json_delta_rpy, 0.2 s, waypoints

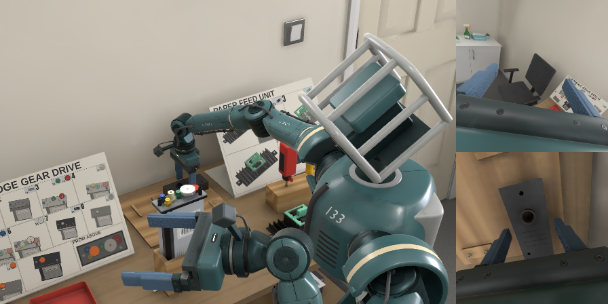R 383 -696 46, 0 0 -100, 44 -90 1, 73. L 474 295 598, 95 -30 -11, -30 -95 7, 110. Base. Camera 430 1009 1184, -9 -85 -52, -99 11 0

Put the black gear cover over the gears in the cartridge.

{"right": {"position": {"x": 1.2, "y": 0.7, "z": -8.0}, "rotation": {"roll": 0.0, "pitch": -0.1, "yaw": 0.0}}, "left": {"position": {"x": 0.0, "y": 0.1, "z": 0.0}}, "base": {"forward": -0.1, "left": -0.3, "turn_left": 0.0}}
